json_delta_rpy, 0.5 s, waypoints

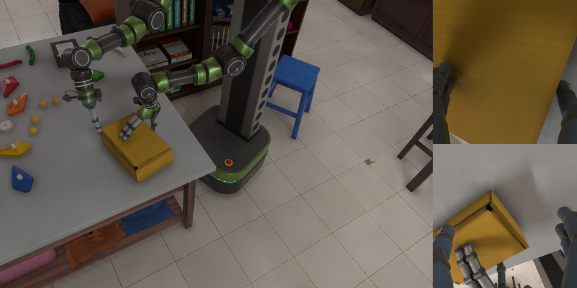R 738 -143 907, -18 -3 -98, -59 -80 13, 126, tips 0 -75 146, 12 73 147, -12 74 146. L 658 -16 823, 47 -7 -88, -87 14 -48, 126, tips 0 75 145, 12 -74 147, -12 -74 147. Base. Camera 1224 708 1886, -54 -34 -77, -62 78 9

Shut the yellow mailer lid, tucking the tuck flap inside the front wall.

{"right": {"position": {"x": -32.3, "y": -66.7, "z": 32.0}, "rotation": {"roll": -1.5, "pitch": -7.6, "yaw": 0.1}, "thumb": {"thumb_x": 0.0, "thumb_y": 0.6, "thumb_z": -0.1}, "index": {"index_x": 0.0, "index_y": -0.1, "index_z": 0.5}, "middle": {"middle_x": 0.0, "middle_y": -0.7, "middle_z": 0.8}}, "left": {"position": {"x": 1.1, "y": 0.0, "z": -20.2}, "rotation": {"roll": 0.2, "pitch": 0.9, "yaw": 0.0}, "thumb": {"thumb_x": 0.0, "thumb_y": -0.2, "thumb_z": 0.7}, "index": {"index_x": 0.0, "index_y": 2.4, "index_z": 1.1}, "middle": {"middle_x": 0.0, "middle_y": 2.3, "middle_z": 1.1}}, "base": {"forward": 0.3, "left": 0.4, "turn_left": -0.1}}
